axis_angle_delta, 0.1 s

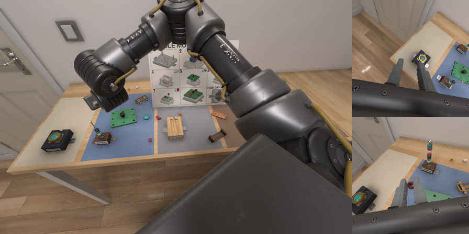R 628 -40 141, 83 13 -54, 16 -99 1, 14. L 522 260 257, 69 -1 -73, 0 -100 1, 30. Base. Head -35 48. Camera 114 -45 490, 54 -39 -75, -58 -82 0

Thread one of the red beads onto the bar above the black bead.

right position: -5.4 3.7 1.8; rotation: 0.07 -0.05 1.00 11.5; gripper: 0.0
left position: 0.0 0.0 0.0
base: 0.0 0.0 0.0
